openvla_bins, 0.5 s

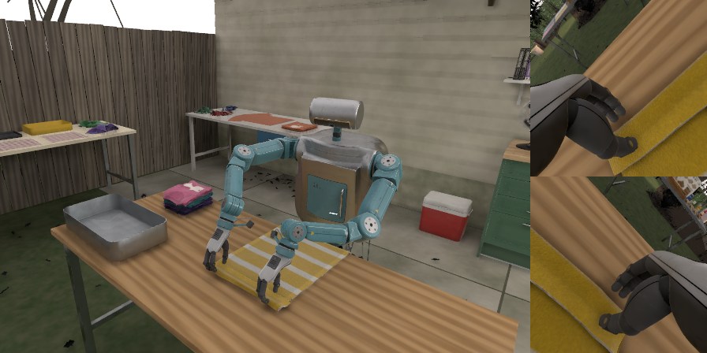R -170 324 1258, 2 92 39, -61 32 -72, 38, tips 15 20 124, 21 74 126, 4 74 126. L 15 381 1115, 3 92 39, 66 -31 68, 37, tips 15 -21 124, 21 -73 125, 4 -73 125. Base. Camera 1576, 2 -94 -34

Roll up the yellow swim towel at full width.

127 140 129 134 130 123 102 128 128 128 128 128 128 128 128 128 125 140 130 133 131 122 98 128 128 128 128 128 128 128 128 128 128 128 128
